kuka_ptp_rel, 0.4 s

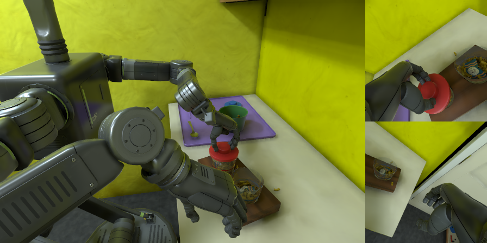R joints 96 89 -82 130 -108 71 -136, 393 -351 208, -1 0 -100, 100 0 -1, 40, tips 15 19 124, 21 75 125, 5 74 125, -12 74 122, -27 77 109. L joints 84 8 -86 98 45 -101 99, 480 -42 124, 0 0 -100, -97 -25 0, 38, tips 15 -18 124, 24 -71 125, 6 -71 125, -10 -42 58, -21 -41 53. Torso joints 274. Base. Camera 364 -582 541, -3 87 -50, 100 -1 -8

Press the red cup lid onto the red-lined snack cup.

R: GRIP(40.3)
L: PTP_REL {A1 -0.93, A2 -0.02, A3 -0.71, A4 -0.37, A5 -0.97, A6 0.79, A7 0.22}
L: GRIP(22.6)
